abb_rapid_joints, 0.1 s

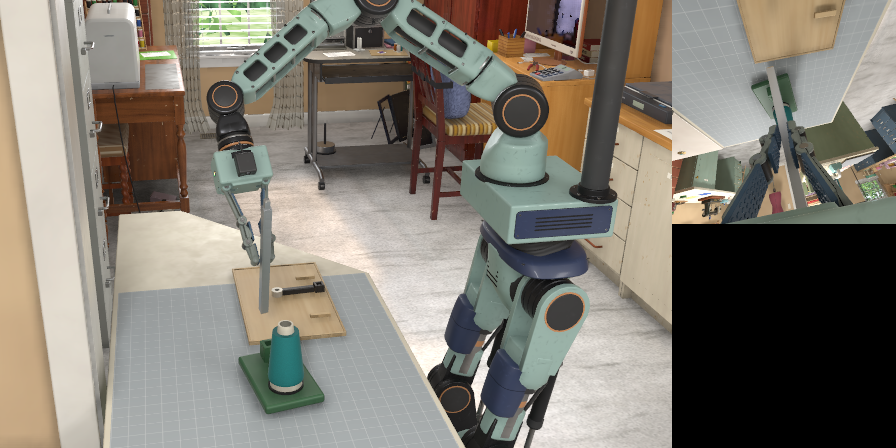R joints 19 52 36 82 15 58 -100, 573 211 187, -13 64 -76, -99 -15 5, 13. Torso joints 442. Base. Camera 715 1489 791, -19 -90 -39, -98 20 2
MoveAbsJ [18.8,52.0,35.6,81.6,15.4,57.8,-100.1], vmax, fine, tool0;
g_MoveTo 13.0;
Set_torso [441.7];
Set_base [0.0,0.0,0.0];

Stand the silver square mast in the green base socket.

MoveAbsJ [22.0,56.6,40.4,81.3,19.6,57.2,-105.5], vmax, fine, tool0;
g_MoveTo 0.0;
Set_base [-0.2,-0.2,0.0];
